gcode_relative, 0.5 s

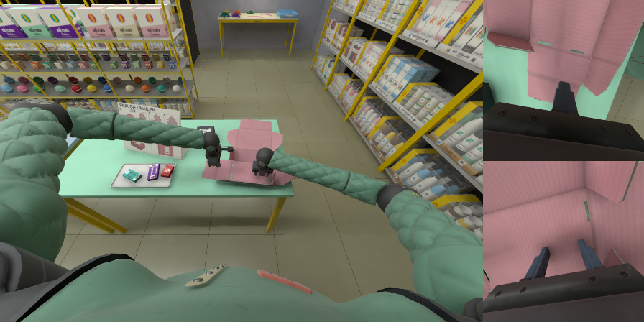R 691 -52 17, 21 -1 -98, -2 -100 0, 56. L 677 194 88, 14 -5 -99, -99 3 -14, 0. Base. Head 6 50. Camera 139 9 793, 63 7 -77, 10 -99 0

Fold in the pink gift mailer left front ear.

T1 G91 G1 X0.0 Y0.0 Z0.0 A0.0 B0.0 C0.0 S56.0
T2 G91 G1 X-91.0 Y5.6 Z-18.3 A2.4 B6.9 C0.2 S0.0
